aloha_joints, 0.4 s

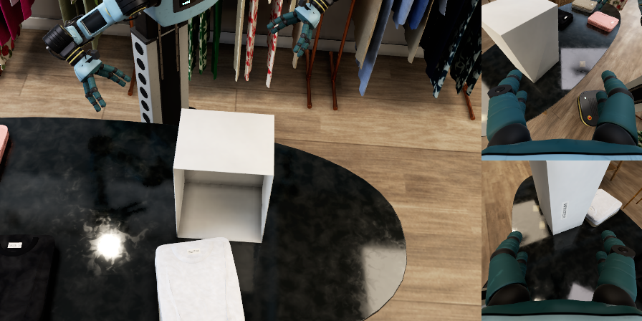R joints -41 23 85 133 101 -90 50, 274 -465 1124, 77 25 -59, 35 -93 6, 112, tips 19 -66 131, 19 66 131, -19 66 131, -19 -66 131. L joints 63 35 -37 91 -72 89 -134, 492 63 1199, -9 -81 -58, -100 10 2, 112, tips 19 66 131, 19 -66 131, -19 -66 131, -19 66 131. Torso joints 762. Camera 1409 -1076 2424, -42 45 -79, 68 73 6
[1.101, 0.608, -0.639, 1.587, -1.252, 1.548, -2.335, 1.00, 0.019, 0.066, 0.131, 0.019, -0.066, 0.131, -0.019, -0.066, 0.131, -0.019, 0.066, 0.131, -0.708, 0.401, 1.488, 2.315, 1.771, -1.564, 0.868, 1.00, 0.019, -0.066, 0.131, 0.019, 0.066, 0.131, -0.019, 0.066, 0.131, -0.019, -0.066, 0.131, 0.762]

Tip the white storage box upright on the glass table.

[1.079, 0.599, -0.649, 1.612, -1.269, 1.481, -2.226, 1.00, 0.019, 0.066, 0.131, 0.019, -0.066, 0.131, -0.019, -0.066, 0.131, -0.019, 0.066, 0.131, -0.708, 0.405, 1.488, 2.312, 1.771, -1.564, 0.870, 1.00, 0.019, -0.066, 0.131, 0.019, 0.066, 0.131, -0.019, 0.066, 0.131, -0.019, -0.066, 0.131, 0.762]
